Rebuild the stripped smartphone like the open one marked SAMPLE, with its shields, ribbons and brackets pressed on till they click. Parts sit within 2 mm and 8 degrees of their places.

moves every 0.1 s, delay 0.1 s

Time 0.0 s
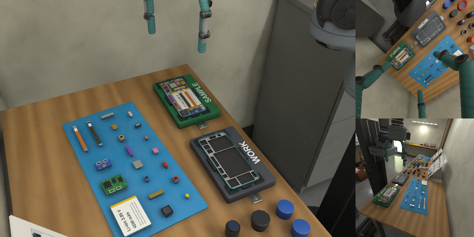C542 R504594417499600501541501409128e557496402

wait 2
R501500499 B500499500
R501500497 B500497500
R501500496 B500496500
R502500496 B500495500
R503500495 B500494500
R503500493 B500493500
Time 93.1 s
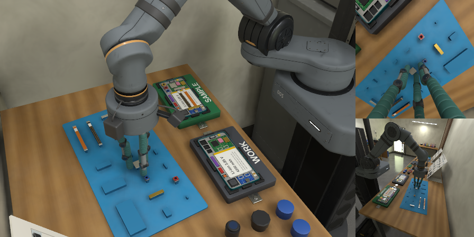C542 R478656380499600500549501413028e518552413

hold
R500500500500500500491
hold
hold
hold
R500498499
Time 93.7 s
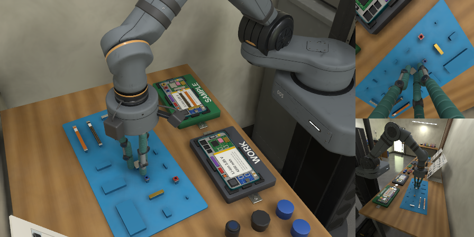C542 R478656380499600500549501413022e518552413

R500494499
R505490501500500500507
R514486504500501499500
R527485508
R541486512500502499500
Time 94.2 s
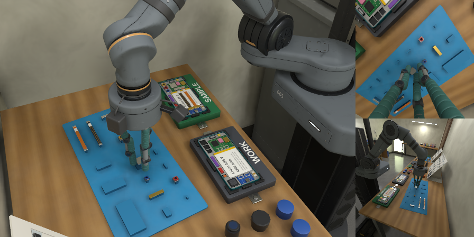C542 R482651381499600500548500413022e523547417

R552490515501503498500
R560495517501503498500
R562501517501503498500
R559505516501504497500
R548507513
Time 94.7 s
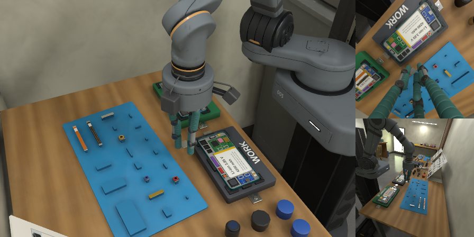C542 R512648390500600500544500410022e541538428

R531509509501502498500
R516507505
R506504502
R501501500500500499500
hold
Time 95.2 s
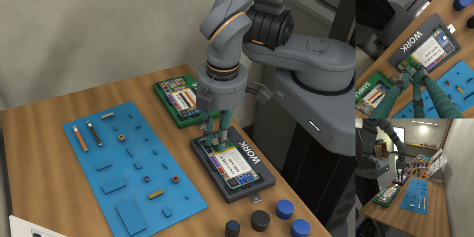C542 R523651394502600501542500409022e544537430

hold
R500502500
R500504500499500500500
hold
hold
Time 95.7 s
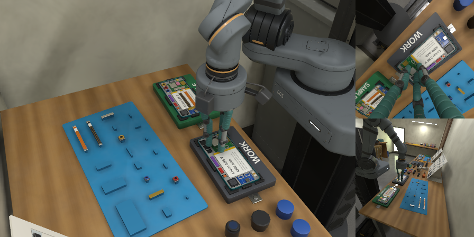C542 R523652393503600500541499409022e544537430

hold
hold
R500500500500500500510
R500500500500500500504
R500499500
R500496500
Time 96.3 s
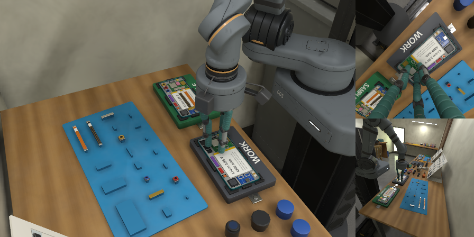C542 R523652394503600500541499409026e544537430

R499496502500500501500
R498499506500500503500
R498501507
R499500503499500501500
hold
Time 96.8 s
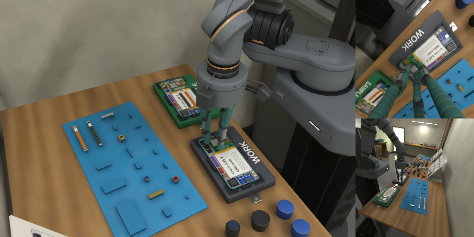C542 R523651395500600500541500409026e545537433

R500500500
R500500500500500500474
hold
hold
hold
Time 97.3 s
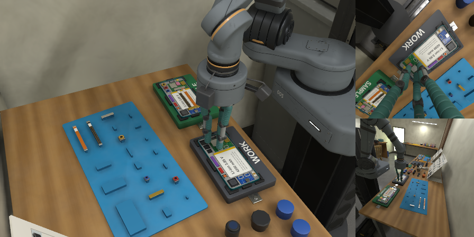C542 R523651395500600499541499409013e546537433

hold
hold
R500502500
R500504500
R500505500
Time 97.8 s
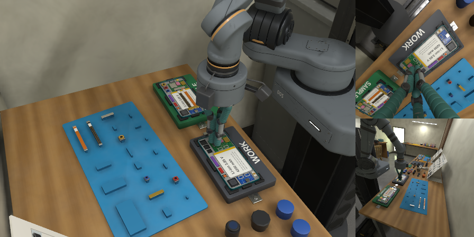C542 R523652395500600499541499409002e545537432

R500505500
R500504500
R500506501
R499507501
hold
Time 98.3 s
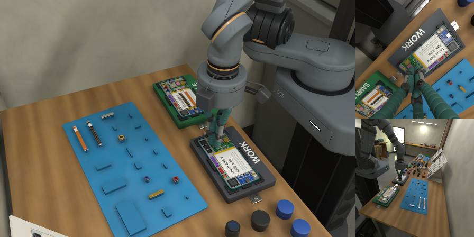C542 R523652395500600499541499409002e545537431

hold
hold
R499502501
R500498501
R500494500
R499490500
